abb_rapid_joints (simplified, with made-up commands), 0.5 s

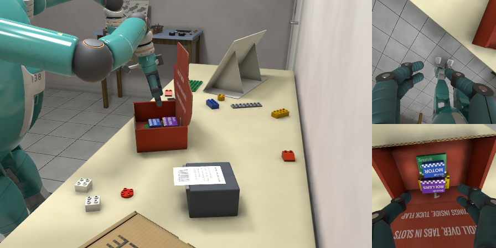R joints 82 29 -60 92 62 -95 -17, 503 -1 135, 24 2 -97, -2 100 1, 81, tips 0 -50 145, 12 48 146, -12 48 147. L joints 85 84 -72 128 -83 81 -15, 356 257 178, -2 -2 -100, 20 -98 2, 36, tips 0 28 146, 12 -26 147, -12 -26 147. Torso joints 472. Base. Camera 463 -1050 498, 11 91 -40, 99 -12 1
T_ROB_R: MoveAbsJ [81.7,28.6,-59.7,92.2,62.2,-94.9,-16.7], v10, fine, tool0;
T_ROB_R: g_MoveTo 80.9;
T_ROB_R: Set_thumb [0.0,-49.6,145.5];
T_ROB_R: Set_index [11.5,48.4,146.5];
T_ROB_R: Set_middle [-11.5,48.5,147.1];
T_ROB_L: MoveAbsJ [85.1,84.2,-71.8,128.3,-83.0,81.2,-15.2], v10, fine, tool0;
T_ROB_L: g_MoveTo 36.3;
T_ROB_L: Set_thumb [0.0,27.6,145.7];
T_ROB_L: Set_index [11.5,-25.7,146.8];
T_ROB_L: Set_middle [-11.5,-25.8,146.8];
Set_torso [472.3];
Set_base [0.0,0.0,0.0];

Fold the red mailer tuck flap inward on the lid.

T_ROB_R: MoveAbsJ [72.8,33.0,-50.3,99.4,67.2,-97.4,18.5], v100, fine, tool0;
T_ROB_R: g_MoveTo 40.7;
T_ROB_R: Set_thumb [0.0,-28.6,145.5];
T_ROB_R: Set_index [11.5,28.4,146.5];
T_ROB_R: Set_middle [-11.5,26.9,146.5];
T_ROB_L: MoveAbsJ [86.6,68.0,-70.0,81.3,-51.4,91.6,-10.8], v400, fine, tool0;
T_ROB_L: g_MoveTo 36.6;
T_ROB_L: Set_thumb [0.0,27.6,145.8];
T_ROB_L: Set_index [11.5,-26.1,146.9];
T_ROB_L: Set_middle [-11.5,-26.2,146.9];
Set_base [0.2,-0.1,0.0];
